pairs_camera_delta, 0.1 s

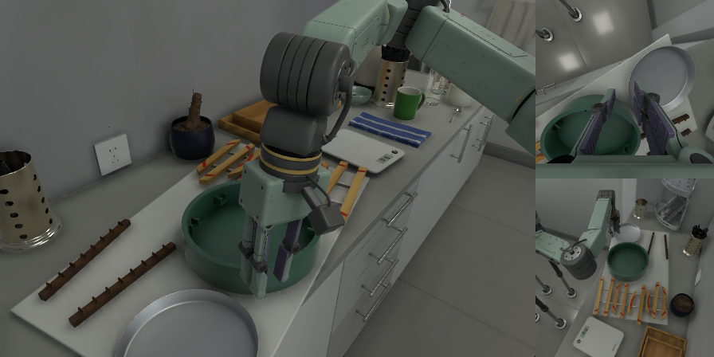R 1 116 477, -14 87 47, -84 15 -53, 30. Base. Camera 467, 2 -84 -54

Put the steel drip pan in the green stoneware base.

position x=-14 y=+23 z=+12 rotation rx=-0.9 ry=+2.2 rz=+3.4 grip=-11 | base forward=+0 left=+0 turn_left=+0.0
